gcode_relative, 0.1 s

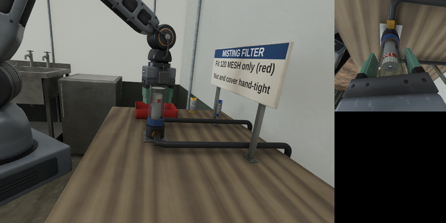R 406 -229 134, 0 0 -100, 81 -59 0, 65. Base. Camera -89 -548 264, 84 47 -28, 51 -86 8

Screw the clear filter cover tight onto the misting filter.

G91 G1 X0.0 Y0.0 Z0.0 A0.1 B0.0 C0.1 S44.3
